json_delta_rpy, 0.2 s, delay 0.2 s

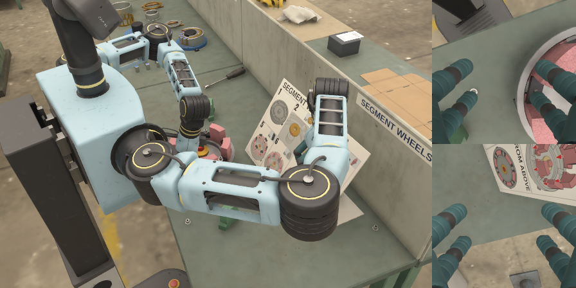R 469 -282 251, 0 0 -100, 87 -50 0, 69, tips 19 -42 131, 19 43 131, -19 42 131, -19 -43 131. L 242 45 142, -23 16 -96, 56 83 1, 57, tips 19 36 131, 19 -37 131, -19 -36 131, -19 36 131. Base. Camera -76 -716 919, 38 65 -65, 83 -55 -7

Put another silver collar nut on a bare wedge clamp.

{"left": {"position": {"x": -0.3, "y": -11.2, "z": -20.3}, "rotation": {"roll": -0.1, "pitch": 0.0, "yaw": -2.3}}}
